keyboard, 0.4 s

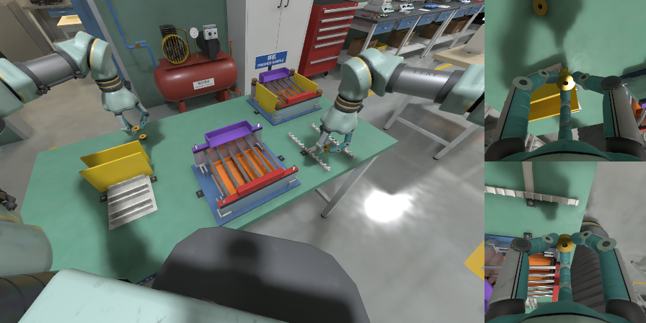R 272 406 418, 0 100 0, 11 0 -99, 22, tips 0 -19 146, 17 9 145, -16 9 145. L -377 395 502, 0 100 0, 81 0 59, 22, tips 0 20 145, 17 -10 144, -16 -9 144. Base. Camera 1334, 0 75 66, 100 0 0

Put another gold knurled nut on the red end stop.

R> a71 s37 q37 x15 L> d90 r2 s71 q14 x15
